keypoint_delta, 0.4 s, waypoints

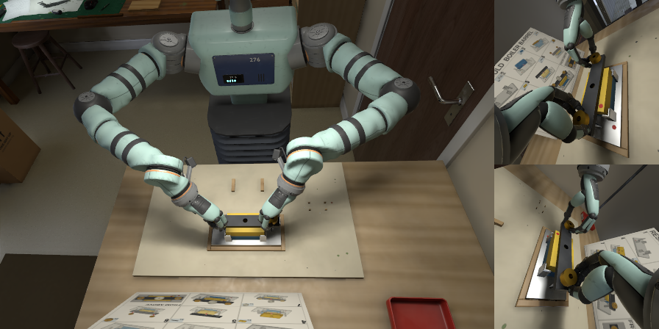R -134 710 334, -1 100 0, 84 0 -55, 6, tips 8 32 102, 17 61 104, 5 41 99. L 17 708 338, 1 100 0, 68 -1 73, 19, tips 12 -22 104, 20 -54 104, 5 -53 103. Base. Camera 1683, -5 81 59, 100 7 0

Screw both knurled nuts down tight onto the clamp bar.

R506499504514501504487500497t507515494i501495500m499504503 L500500500497501478503501523t504473490i498512496m499510496 B500500500
